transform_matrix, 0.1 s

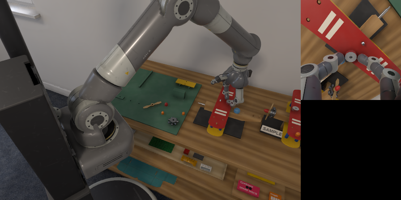R 675 -68 932, 0 0 -100, 34 94 0, 29, tips 0 -27 176, 30 125 157, 0 25 178, -30 125 157. Base. Camera -50 -518 1636, 40 63 -67, 84 -55 -2
matrix: -0.939 0.343 0.002 0.675 0.343 0.939 -0.002 -0.068 -0.003 -0.001 -1.000 0.932; gripper: 0.029; thumb: 0.000 -0.027 0.176; index: 0.030 0.125 0.157; middle: 0.000 0.025 0.178; ring: -0.030 0.125 0.157
base: 0.000 0.000 0.000

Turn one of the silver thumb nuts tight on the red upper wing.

matrix: -0.970 0.243 0.002 0.675 0.243 0.970 -0.002 -0.068 -0.003 -0.001 -1.000 0.926; gripper: 0.021; thumb: 0.000 -0.023 0.176; index: 0.030 0.124 0.157; middle: 0.000 0.021 0.178
